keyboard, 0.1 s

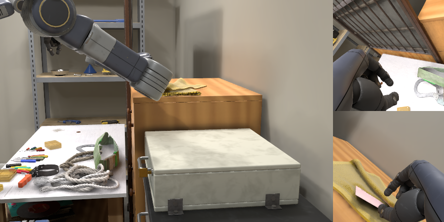R -58 133 1336, 50 77 39, 64 -64 44, 7, tips 15 31 124, 15 63 125, 6 44 74, -10 40 66, -21 39 59. L -473 50 1558, 8 99 12, -54 14 -83, 4, tips 15 -33 124, 16 -60 125, 6 -43 75, -10 -40 66, -21 -39 60. Camera 1236, 0 19 98, 100 0 0

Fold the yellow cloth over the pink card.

R> a1 f7 s1 i1 q3 l3 z4
